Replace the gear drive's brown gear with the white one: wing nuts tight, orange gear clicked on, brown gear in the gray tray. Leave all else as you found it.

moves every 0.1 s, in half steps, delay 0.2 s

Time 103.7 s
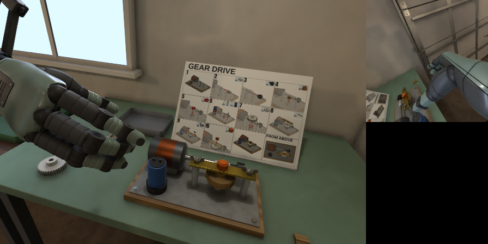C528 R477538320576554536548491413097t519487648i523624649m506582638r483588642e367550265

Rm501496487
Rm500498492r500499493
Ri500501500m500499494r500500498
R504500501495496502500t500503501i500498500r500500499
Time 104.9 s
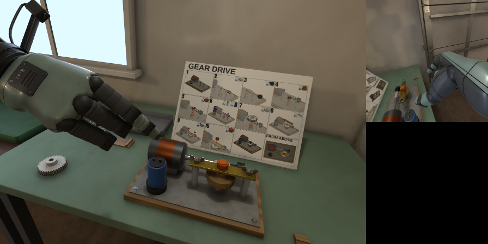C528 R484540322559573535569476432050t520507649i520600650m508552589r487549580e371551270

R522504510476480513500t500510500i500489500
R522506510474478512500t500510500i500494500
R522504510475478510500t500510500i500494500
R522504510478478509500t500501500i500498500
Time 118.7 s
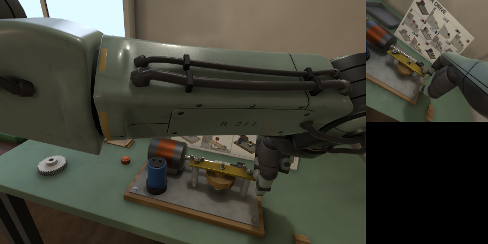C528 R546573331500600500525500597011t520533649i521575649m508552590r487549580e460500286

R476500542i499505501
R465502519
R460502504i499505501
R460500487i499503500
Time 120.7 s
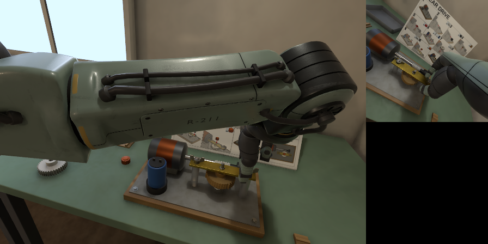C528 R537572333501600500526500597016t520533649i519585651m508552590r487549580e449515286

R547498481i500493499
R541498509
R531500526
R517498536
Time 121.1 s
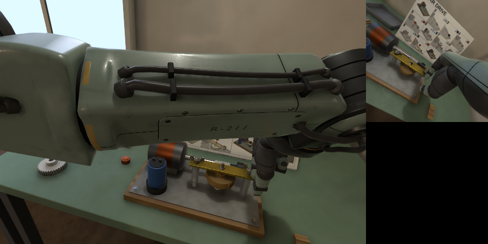C528 R546572330500600500525500597011t520533649i521575649m508552590r487549580e458504285

R492498544i499503500
R471500545i499504500
R459502523i499505501
R453500500i498505501
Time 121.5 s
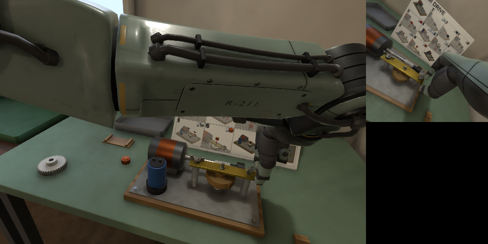C528 R545572337500600500526500597011t520533649i521575649m508552590r487549580e458503290

R457500478
R477502453i499500500
R501502445i500498500
R530502460i500495499
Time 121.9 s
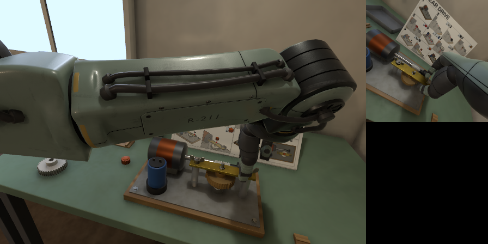C528 R537572334501600500526500597016t520533649i520584651m508552590r487549580e450515287

R548500479i500494499
R545498506i500495499
R531498531
R514498542i499501500
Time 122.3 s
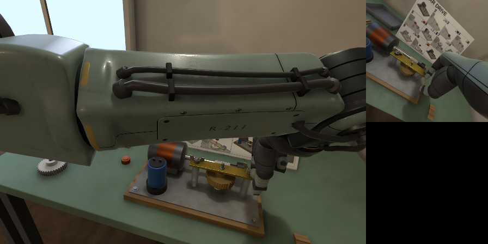C528 R545572330500600500525500597011t520533649i521575649m508552590r487549580e458504285

R494498540i499503501
R476500530
R469500514
R470500502
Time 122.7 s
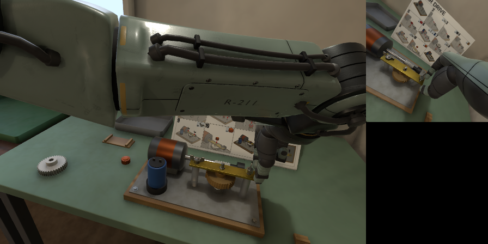C528 R543572338500600500525500597013t520533649i520578650m508552590r487549580e458503290

R477500494
R486502493
hold
R498500499
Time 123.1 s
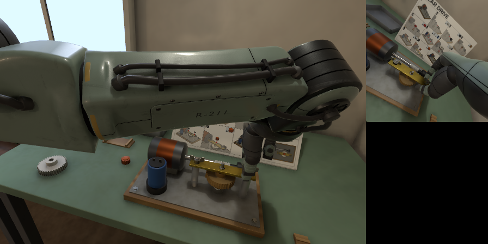C528 R539572337500600500526500597013t520533649i520578650m508552590r487549580e452512289

hold
hold
R505498508
R515498518t500503500i501497500
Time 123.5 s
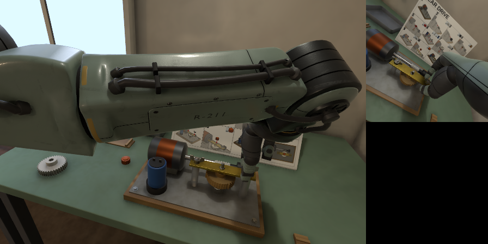C528 R539572337500600500526500597013t520533649i520578650m508552590r487549580e452512289

R525500513t500506500i501495500
R533502504t500504499i501495499m500500499r500500499
R529502498t500501500i500498500m500501500r500499500
R518500498t500503500i500498500m500500501
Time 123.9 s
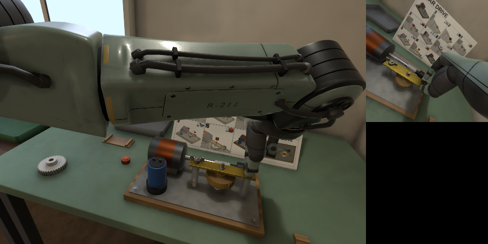C528 R545572339500600500525500597005t520538648i521573650m508552589r487549579e459502291

R509500499t500503499i500497499m500500499r500500499
Rt500501500i500499500m500499500r500501500
Rt500501500i500499500
Rt500504499i500496499m500500498r500500499
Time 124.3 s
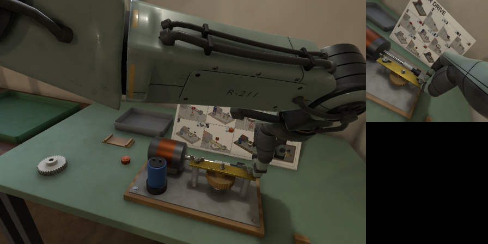C528 R547572339500600500525500597002t520540648i521571650m508552589r487548579e462495291

Rt500501500i500498500m500501500r500499500
Rt499503501i500497501r500500501
Ri500498501r500500501
Rt500504500i501495500
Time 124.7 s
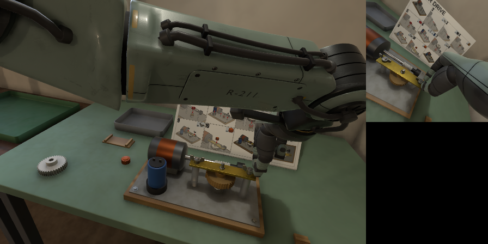C528 R547572339500600500526500597000t520542649i521569650m508553589r487548579e462496291

Rt500506500i501494500
Rt500506500
Rt500502499i500498499
Rt501505498i501494498m500499498r500500498
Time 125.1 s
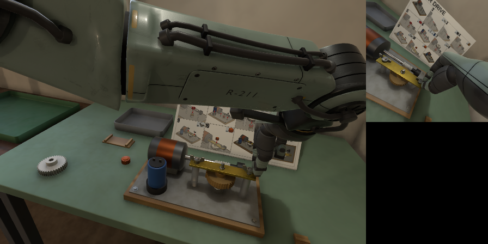C528 R547572339500600500526500597000t519546650i522565651m508553589r487548580e462496291

Rt501506497i501492497m500500496r500500496
Rt501507498m500500496
R498498499m500500496r500500496
R498484499m500500496r500500497
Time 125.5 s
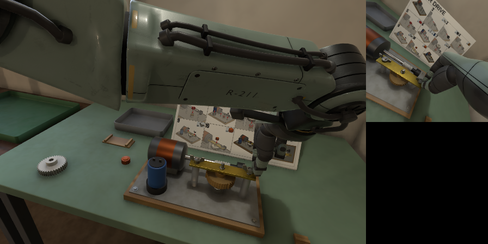C528 R547572339500600500526500597000t519546649i522564650m508553586r487548576e462496291

R497472501m500500496r500500497
R487474501m500500496r500501497
R471482504
R464486504m500501497r500501498
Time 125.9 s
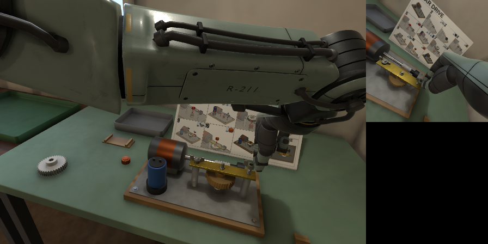C528 R546568339500600500526500597000t519547649i522564650m508553581r487549572e459501291

R458488504
R447494506r500501498
R435500508
R426502509
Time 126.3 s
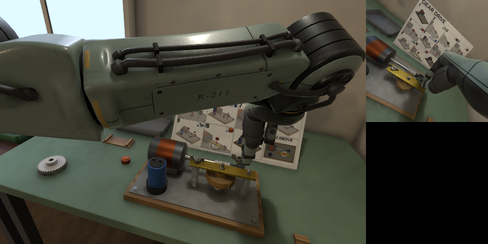C528 R536565340501600500526500597000t519547649i522564650m508554578r486550570e449515290

R417502510
R411502510
R405502510
R400500510
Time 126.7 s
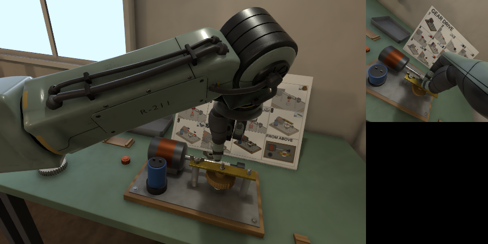C528 R518565342501600500526500597000t519547649i522564650m508554578r486551569e434529289

R398500511
R397502513
R398502511
R400502510
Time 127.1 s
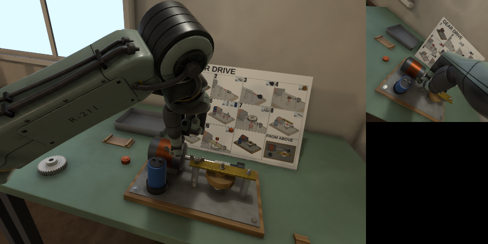C528 R496565344501600500526500597000t519547649i522564650m508554578r486551569e417540287

R400502512
R400502512
R402510511
R411522510
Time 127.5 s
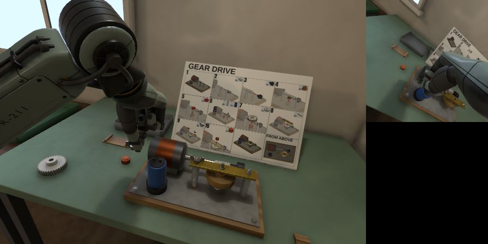C528 R473565347501600500526500597000t519547649i522564650m508554578r486551569e400546284

R435542508
R462562505
R484572503
R496572500
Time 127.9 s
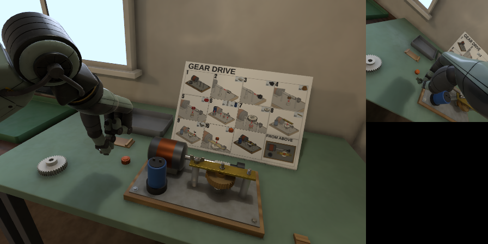C528 R458576348500600500526500597000t519547649i522564650m508554578r486551569e386550279

R500570500
R500568500
R500558500
R498546499t501505499i501495499
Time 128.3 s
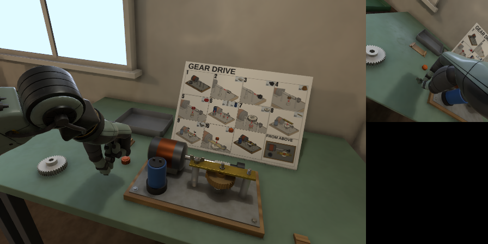C528 R458590349500600500525500597000t519547649i522564650m508554578r486551569e382550277

R498528499t500501500i500499500
R500514500t500499500i500500499
hold
Rt500499500i500501500
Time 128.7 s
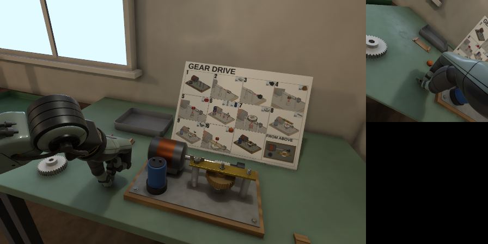C528 R458597349500600500525500597000t519546649i522565651m508554578r486551569e381550276

R500498500i500501500
R500496500t500497500i499504500
Rt500494500i499507500m500499503r500499504
Rm500499506r500499506
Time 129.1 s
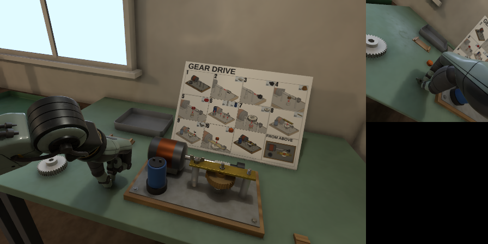C528 R458597349500600500525500597000t519544649i522567650m508554578r486551569e381550276

Rt501497499m500501505r500499507
Rm500501505r500499506
R500492500m500500503r500499504
R500464500m500500503
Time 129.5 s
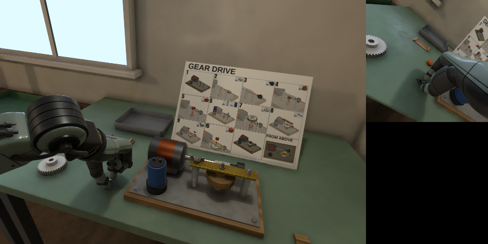C528 R458597349500600500525500597005t520539648i521573650m508554584r487549577e381550276

R500434500m500500502r500500501
R500416500m500500502
R503408499
R510406497501500498500m500499502
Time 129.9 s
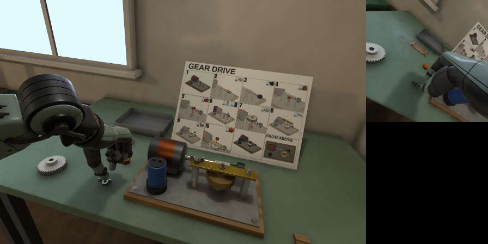C528 R458581349501600500526500597005t520539648i521573650m508553588r487548579e383550278

R526414493504500495500t500498501i500503500
R554440486508500490500t499494501i499506500
R578468480510500485500
R589486479509500486500t500497500
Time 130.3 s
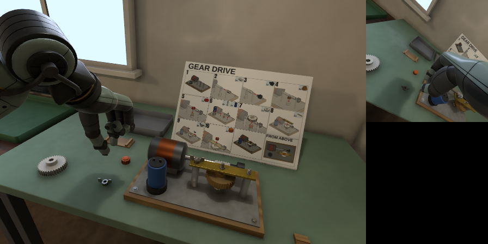C528 R465566347506600504526495597008t519537649i521576650m508553589r487548579e390549280

R591496478506500489500
R593500479
R595500480497502501500
R597502480495502509500
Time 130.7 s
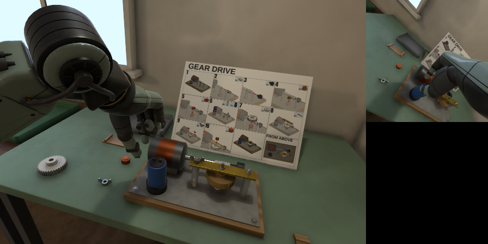C528 R486564342513599509525488596013t519534649i520579650m508553589r487548579e401546282

R597504480491500512500
R590510482489500513500
R576520485491500514500
R543532493495500509500
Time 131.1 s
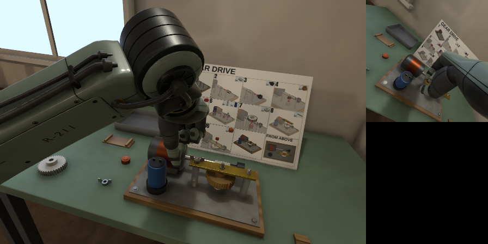C528 R506566338504600503526496597013t519534649i520579650m508553589r487548579e423537285

R513538499
R500526500499502497500
hold
R498502499
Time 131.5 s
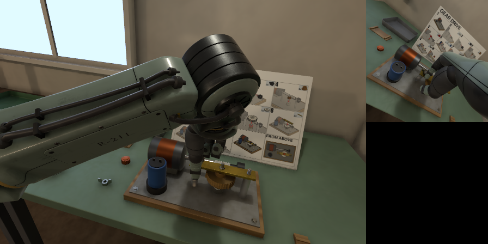C528 R512573337499600500526500597013t519534649i520579650m508553589r487548579e428534286

hold
R500500500
hold
hold
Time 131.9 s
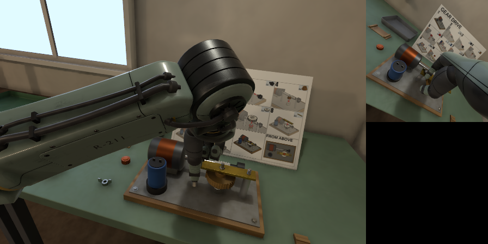C528 R512573337500600500526500596013t519534649i520579650m508553589r487548579e428534286

R499498502
hold
R500498500
hold
